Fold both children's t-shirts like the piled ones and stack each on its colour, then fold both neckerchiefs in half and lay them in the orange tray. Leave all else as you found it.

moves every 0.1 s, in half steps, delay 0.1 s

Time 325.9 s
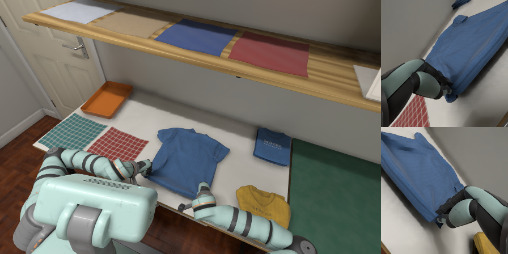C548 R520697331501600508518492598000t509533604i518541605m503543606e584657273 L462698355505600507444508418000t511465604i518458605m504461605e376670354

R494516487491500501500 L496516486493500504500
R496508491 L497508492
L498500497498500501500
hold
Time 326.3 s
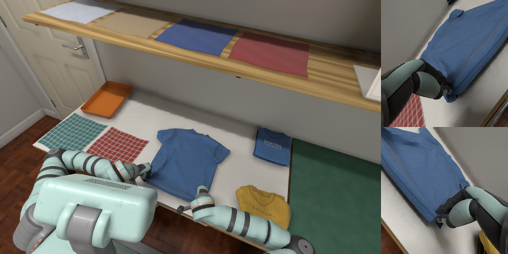C548 R519701329501600503518496598000t509533604i518540605m503543606e583659274 L461701353502600503443503418000t511465604i518458605m504461605e376671354

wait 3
R499498498
R498498501 L500498500
hold
R499498498
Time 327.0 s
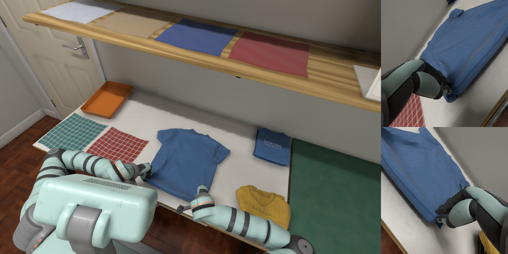C548 R519701330501600503519496598000t509533604i518540605m503543606e583659274 L461701354502600503443503418000t511465604i518458605m504461605e376671354

hold
hold
R499504498 L499504498
R500510500 L500510500
R500514500 L500512500
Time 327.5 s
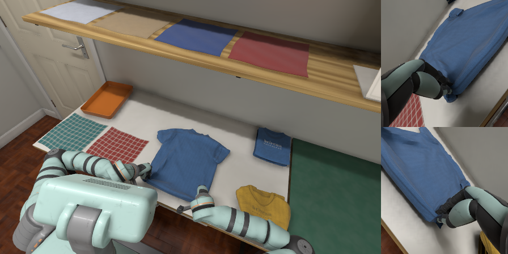C548 R519702330501600504518496598000t509533604i518540605m503543606e583659274 L461702354502600503443503418000t511465604i518458605m504461605e376671354

R502514499 L500514500
R502512499 L499514498
R500512500 L498512501
R500514500 L498512501
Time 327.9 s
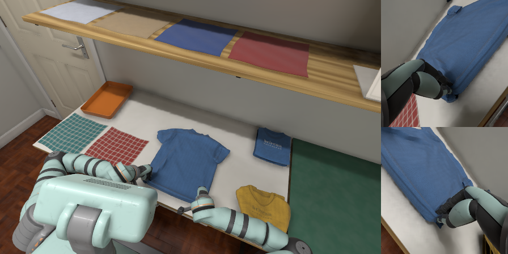C548 R520705330501600503518496598000t509533604i518540605m503543606e583662273 L461705354502600503443503418000t511465604i518458605m504461605e375674352

R501512502 L500512500
R502506499 L500508500
hold
hold
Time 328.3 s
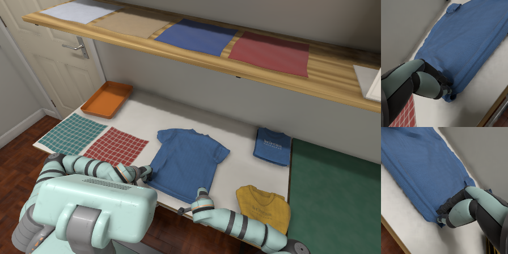C548 R520708330501600504518496598000t509533604i518540605m503543606e583664272 L461708355502600503443503418000t511465604i518458605m504461605e375676351

hold
R499500498t509537476i496475484m502485490 Lt507464477i496527484m501513492
Rt507525487i498486492m501493494 L498500497t505476487i498516491m500504495
R498498497t504502498i499509501m501508498 Lt503501498i499495499m500487500
Rt504485501i500514500m501516500 L499500496t502517501i500483501m500480501
R498498497t505482501i500520500m501516500 L499498496t503521501i500481499m501483500
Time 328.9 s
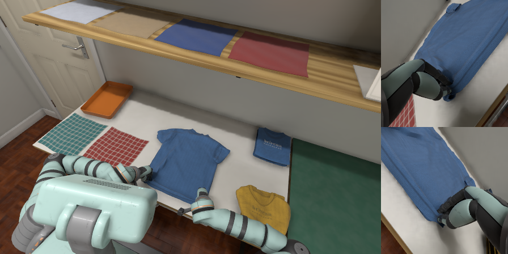C548 R520708330501600503519496598001t510534603i517545605m503548605e583664272 L461708354502600503443503418000t511465603i518454605m503454604e375676351

Rt503481501i500519499m501513500 L497496495t502521501i500483499m501483500
R499496496t500492500i500510500m500505500 Lt501515499i500493499m501487499
R498496494t500496500i500502500m500501500 L498498497t500504500i500499500m500495500
Rt499500500i500498500 L499498496t499497501m500501501
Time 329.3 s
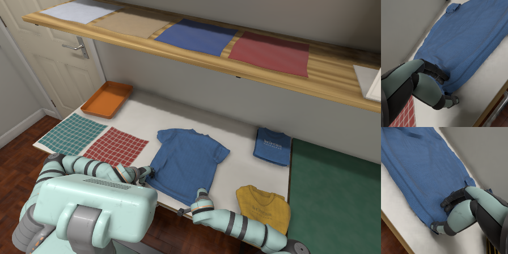C548 R520708329501600503518496598035t513515604i518564605m504562605e583664272 L461708354502600503443503418039t513488604i518437605m504435604e374676351

R498498497t500501500 Lt499495501m500504501
Rt500503500
Rt500510498i500495499m500497499
Rt501518496i500490498m500494498
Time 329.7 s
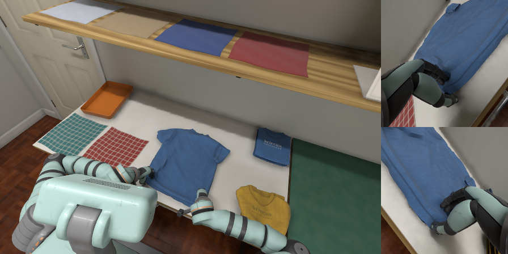C548 R519708329501600503518496598032t513517604i518562605m504562605e583664272 L461708354502600503443503418033t513483605i518438605m504438605e375676351

Rt501519495i500489498m500493498 Lm499501500
Rt501510498i500494499
R499494498t500500501i500499501m500498501 L498494497
R499482498t499495502i500502501 L498482497
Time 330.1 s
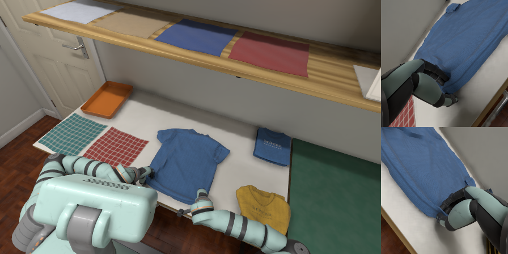C548 R519708329501600503518497598006t514534600i518552603m504555603e583665272 L461708354502600503443503418032t513483605i518438605m503439605e375676351

R499472498t499495502m500499501 L499472498
R498468497t499496502i500501501 L501468497m501499500
R496466498500496500500t500496502i500501501 L501468502500502500500
R487468506500484500500t500488502i500508501m500507501 L500466522500510500500
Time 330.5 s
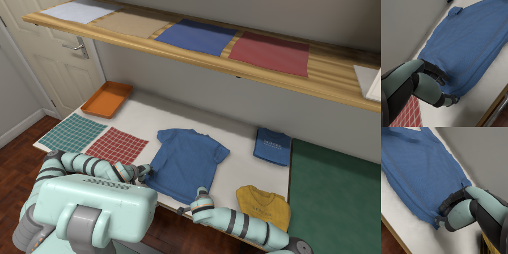C548 R519702329501600504518496598013t513529603i518554605m504554605e583661273 L461703353502600503443503418032t513483605i518438605m503439605e375673353

R478470514498476501500t500489501m500508501 L499470539501518502500
R483482511497484499500 L500482526
R495492503500494500500 L500492507500504500500
hold
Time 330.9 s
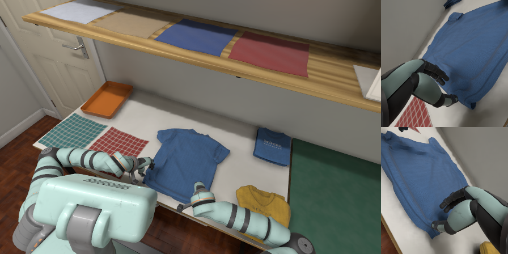C548 R516698331501600502506498600031t513518604i518561605m504561606e583658275 L461698359501600503436503423032t513483605i518438605m504438605e373668353

hold
R487484506500486500500 L500484519500510500500
R477472515497474499500 L501472542498518501500
R473470520497470499500 L500470550498522501500
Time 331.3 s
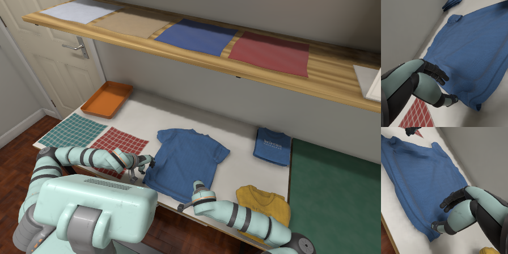C548 R515696333500600502498498600032t513517604i518562605m504562606e583657275 L461696363501600502432502427032t513483605i518438605m504438605e372667353

R473470520498468501500 L501470549498522501500
R475470516498468501500 L501468549498522501500
R473472518500470500500 L501472549498522501500
R458484520500468500500 L501482557500522500500
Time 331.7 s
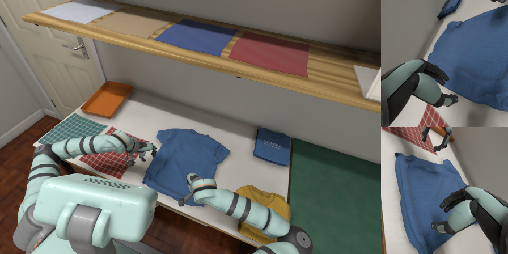C548 R509690337500600500474500597032t513517604i518562605m504562606e581655279 L461690374500600500420500439032t513483605i518438605m504438605e370663353

R444494524500466500500 L502494565502524499500
R439500523500464500500 L503500570503526501500
R437500524500464500500 L503502570503526501500e534520511
R439500523500464500500 L502500568502526499500e539518513
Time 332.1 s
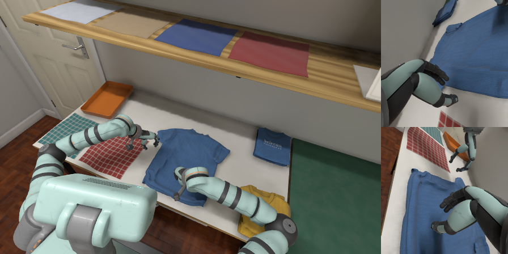C548 R497689343500600500449500586032t513517604i518562605m504562606e575657288 L462689389500600500410500456032t513483605i518438605m504438605e374664355

R438500522501464502500 L502498568500526500500e545510514
R438498522501464502500 L502498568503526501500
R440500522501466502500 L504500564503524501500
R447508521501470502500 L505506552503520501500
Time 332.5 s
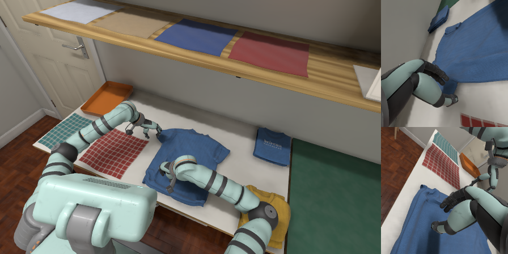C548 R482690349500600500427501569032t513517604i518562605m504562606e565660299 L462690405500600499403500475032t513483605i518438605m504438605e383666358

R450514518503472501500 L509512535503516501500
R453514516502474499500 L510514529503514501500
R453514516500474500500 L510514529503514501500
R453516516501474502500 L510514529501514502500
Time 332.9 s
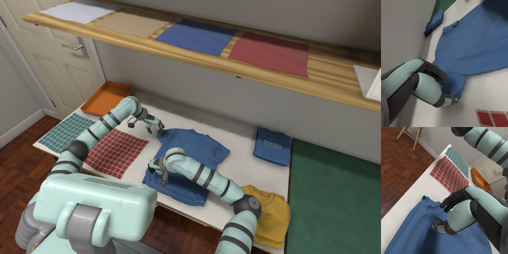C548 R471693353501600500414501551032t513517604i518562605m504562606e555663306 L464693414500600500401500487032t513483605i518438605m504438605e393666360

R458514516501476502500 L509514525501514502500
R474506508501484502500 L506508513
L503498501503502501500
hold
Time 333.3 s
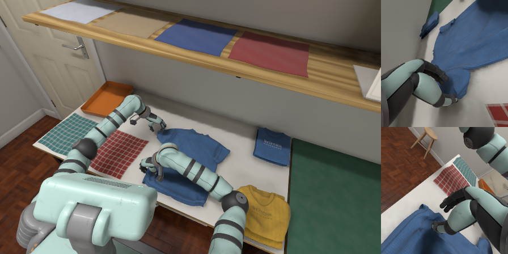C548 R463696356500600500407500538032t513517604i518562605m504562606e546666310 L465696419500600499400500495032t513483605i518438605m504438605e401665362

hold
R502498499 L501498497500500500500
hold
R501504502 L503502501502500499500
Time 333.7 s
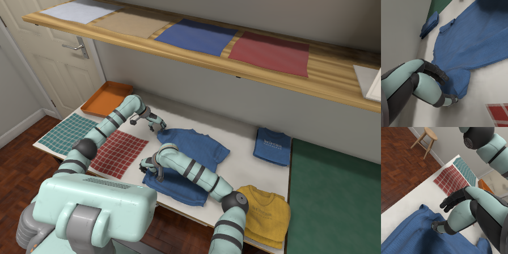C548 R464696356500600500408500538032t513517604i518562605m504562606e546666310 L465696419500600500400500496032t513483605i518438605m504438605e402665362

R498514508e488518500 L507512507503502498500
R496522512e484522501 L512522511506502498500
R497526514e484520501 L513526513506500498500
R497526514e484518501 L512524511506500498500
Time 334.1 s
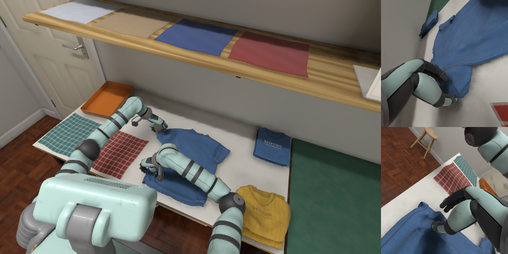C548 R463700359500600500408500538032t513517604i518562605m504562606e544669310 L467700422501600503400501497032t513483605i518438605m504438605e404666362

R495524515502500499500e482518502 L512522511506502498500
R498520511 L510520508506502498500
R499516503 L504514502
R501512497 L501510497
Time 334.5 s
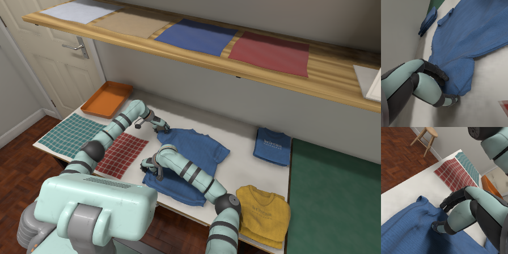C548 R462706362500600500408500538032t513517604i518562605m504562606e541672310 L469706425502600507400503498032t513483605i518438605m504438605e408668361

R501510497 L501508494
R501506497 L499506496
hold
L499498496i500501500
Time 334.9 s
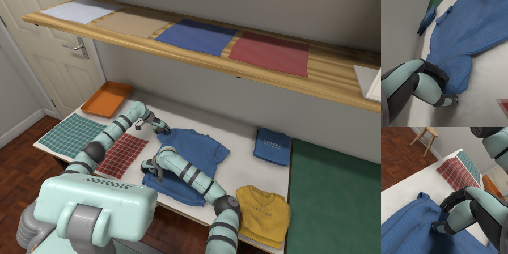C548 R462708362500600500408500538032t513517604i518562605m504562605e540674309 L469708425502600507400503498032t513483605i518438605m504438605e409669361

hold
Li500501501
R503498498t500506500i500495500m500495500 L502498496t500494499i500504500m500505500
R505498497 Lt500494500
R505500497i500495500m500495500 L505498497i500505500m500505500
R505500497t500505500i500495500m500495500 L505498497t500496500i500504500m500505500
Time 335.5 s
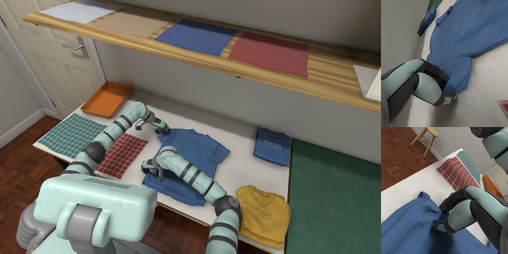C548 R463708362500600500408500538024t513521605i518557605m504557605e541674309 L470708425503600507400503498024t513478605i518441605m504442605e409669361

R507498496i500495500m500495500 L505498497t500496500i500504500m500505500
Rt500504500i500495500m500495500 Lt500495500i500505500m500505500
R504500495t500504500i500494500m500495500 L503498498t500495500m500505500
R506500494t500504500i500494500m500495500 L505498497t500495500i500504500m500505500
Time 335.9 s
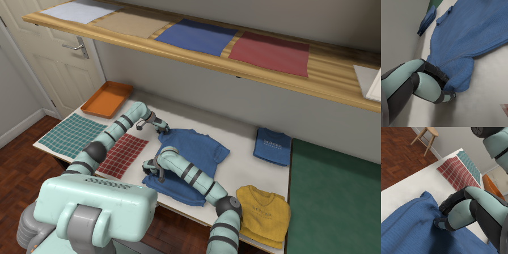C548 R464708362500600500408500538014t513525605i518552606m504552606e542674309 L471708425503600507400503498014t513474605i518446605m504448605e410668361

Rt500504500i500494500m500494500 L504498495t500494500i500505500m500505500
R505500497t500504500i500494500m500494500 L504498495t500494500m500505500
R507500496t500505500i500494500m500494500 L505498497t500494500i500505500m500506500
R507500496t500505500i500493498m500494499 L505500497t500492499i500505500m500506499
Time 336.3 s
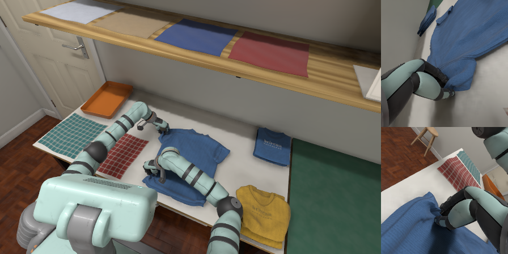C548 R464708361500600501408500538004t513529605i518545606m504546606e542674309 L472708425502600507400503498006t513470606i518451605m504453606e411668361

R505500497t500506500i500493498m500494499 Lt500494499i500506500m500507499
Rt501509497i499492497m500496498 Lt500496498i500506499m500503498
Rt503526489i497483492m501490495 L501500497i500508498m500502498
Rt505538478i496474485m501485491 L501500497t501485496m500505498
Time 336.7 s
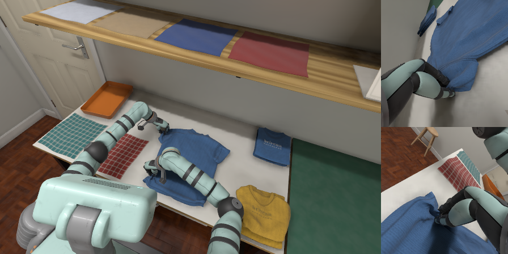C548 R465708361500600501408500538001t512530606i518543606m504544606e543674308 L473708425502600507400503498004t512472606i518455606m504455606e412668361

Rt506542474i495471482m501483490 Lt503470488i498516493m500511495
Lt506457477i497524486m501515492
Rm501484490 Lt507454472i496527483m502516490
hold
hold
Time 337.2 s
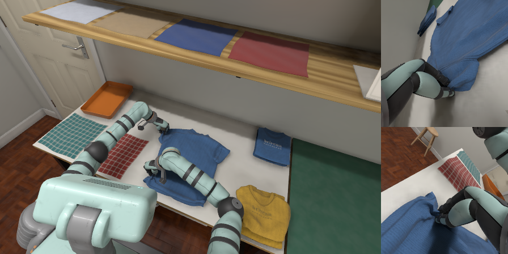C548 R465708361500600501408500538000t512530605i518542605m503543606e543674308 L473708425502600507400503498001t513470606i518456606m503456606e412668361

R503494498499500503500 L506484494503502498500
R503490498502500506500 L509470492507504496500
R502486496503500508500 L510462489508504497500
R503484493503500505500 L510460489508504497500
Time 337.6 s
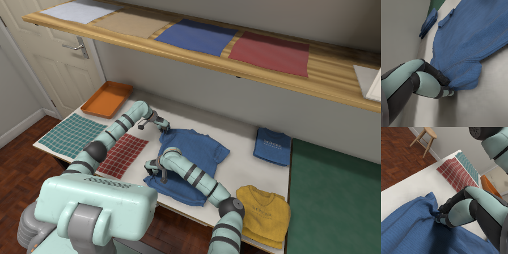C548 R465707361496600501408496538000t512531605i518542605m503543606e545675307 L474703425504599511400504500001t513470606i518456606m503456606e410668361

R506486494503500505500 L514466488508506497500
R507488496503500508500 L517474486506506498500
R507490496503500508500 L520478487506506498500
R507492496503500508500 L521478489506506498500
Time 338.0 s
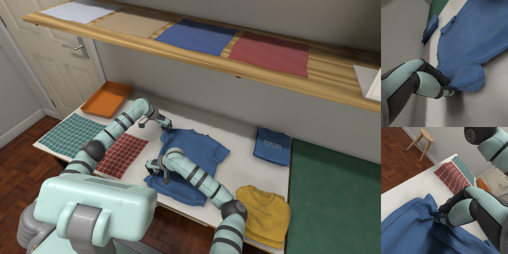C548 R466705360492600503408491538000t512531605i518542605m503543606e547676306 L478698423506599516400506504001t513469606i518455606m503456606e409667361

R507492496503500508500 L522476486506506498500
R506490494504500507500 L522478486506506498500
R507492493504500507500 L526482485506506498500
R510494493503500508500 L531486482506508498500
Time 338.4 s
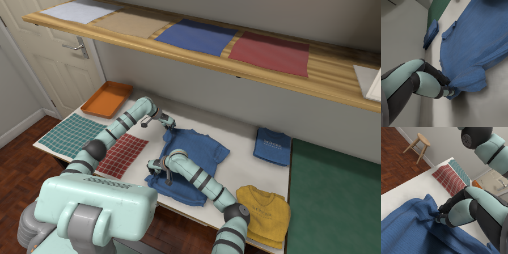C548 R467703360487599506409486538000t512531605i518542605m503543606e549677304 L482694421508598520401506509001t513469606i518455606m503456606e411666362

R512492492503500508500 L533490481506510498500
R513492494504500509500 L534490483507510500500
R512494492504500509500 L534490483507508500500
R512494492503500508500 L533490481507508500500
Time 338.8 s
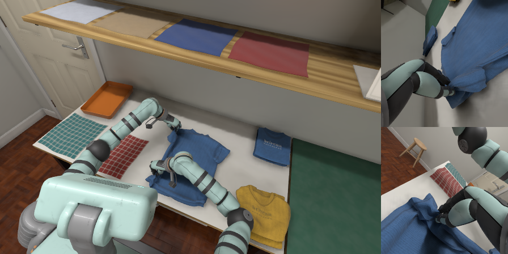C548 R470702359480598508410479537000t512531605i518542605m503543606e552680301 L490692418510597524401506516001t513469606i518455606m503456606e414666361

R510496493503500508500 L530496483506508501500
R508500495503500508500 L526502485505506504500
R508500495503500505500 L526506485505504504500
R508498495503500505500 L526506485507504503500
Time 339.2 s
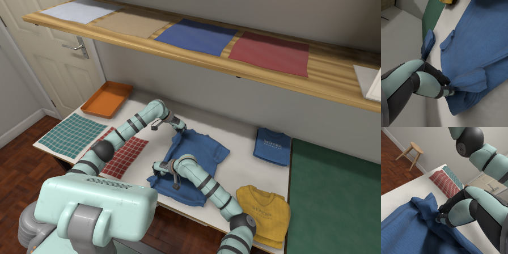C548 R472702358475596510411473537000t512531605i518542605m503543606e554683297 L497693415509596527402503521001t513469606i518455606m503456606e419665361

R506498494502500506500 L523504485508506505500
R506500494502500506500 L523504485506506506500
R508500495504500507500 L525506486505504504500
R508500495504500507500 L526506485507504503500
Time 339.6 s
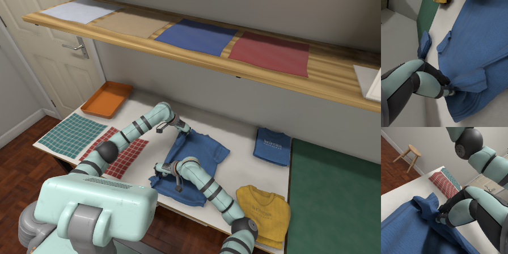C548 R474702357470595513413467536000t512531605i518542605m503543606e556686294 L503695412507595532403498525001t514469606i518455606m503456606e424665360

R508502495502500506500 L523510487508504505500
R507500496502500506500 L521512489506504506500
R506502494502500506500 L518512488506504506500
R507502496503500505500 L516512487508504505500
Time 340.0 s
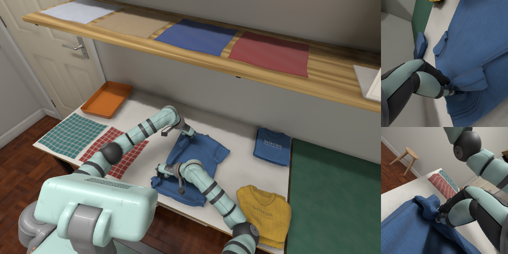C548 R475704357466593514414463536000t512531605i518542605m503543606e557689291 L508698410504593536404493528001t514469606i518455606m503456606e428666358

R505500497503500505500 L516514487508504505500
R504500495503500505500 L517512489506502506500
L510506493
R501498497
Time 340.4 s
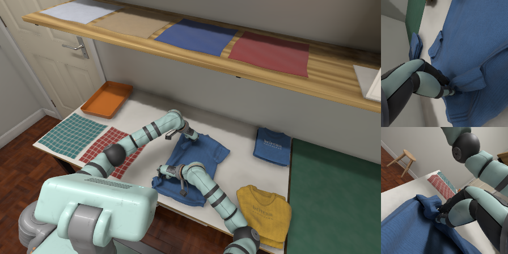C548 R476704356463591516416459535000t512531605i518542605m503543606e558690289 L512701409502592540405489530001t514469606i518455606m503456606e431666357

hold
hold
L498496497
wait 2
L497496495
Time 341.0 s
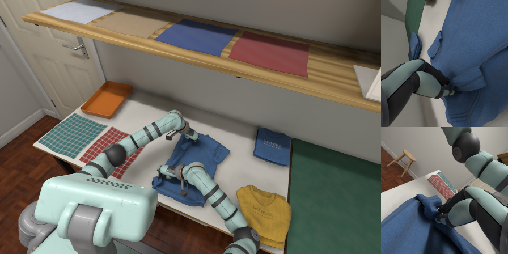C548 R476704356463591516416459535000t512531605i518542605m503543606e558691289 L512701409502591540405489529001t514469606i518455606m503456606e432666357

hold
hold
hold
R501500497498500497500 L502502496500502500500
R501502497496500491500 L506508494499502498500
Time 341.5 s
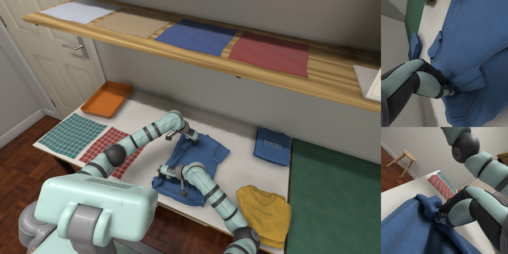C548 R476704356463591516416459535000t512531605i518542605m503543606e558691289 L511701409502591540405489529001t514469606i518455606m503456606e431667357

R501502497495500489500 L506510494
R503502498495500489500 L506510494498502497500
R503502498495500489500 L507510493
R501502497495500489500 L506510494499500498500
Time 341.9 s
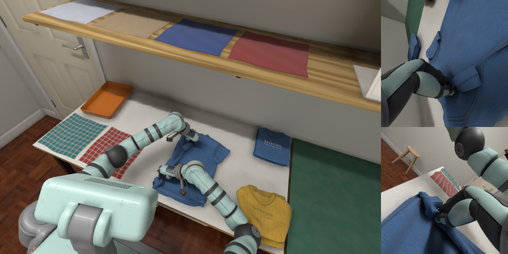C548 R477705356470594513413467537000t512531605i518542605m503543606e558688291 L513704408504592539405490531001t514469606i518455606m503456606e433668356

L502504496499500498500
hold
hold
L498498497
